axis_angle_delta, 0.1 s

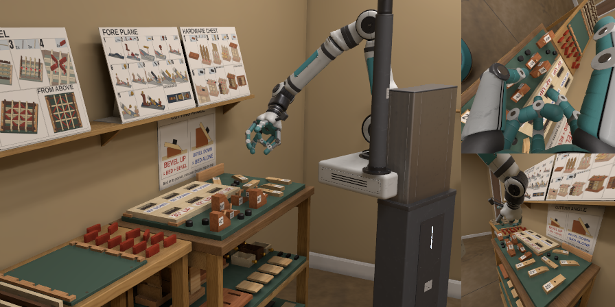R 355 322 1048, -16 68 -71, 96 28 6, 43, tips 0 -39 147, 110 -35 131, 14 20 147, -14 20 147, 20 7 93. Base. Camera -1106 1687 1473, 74 -63 -22, -65 -76 0

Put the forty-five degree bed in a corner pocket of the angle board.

position: 0.0 0.0 -2.2; gripper: 4.2; thumb: 0.0 0.0 0.0; index: 0.2 -0.1 -0.2; middle: 0.0 0.0 0.0; ring: 0.0 0.0 0.0; little: 0.0 0.0 0.1
base: 0.0 0.0 0.0
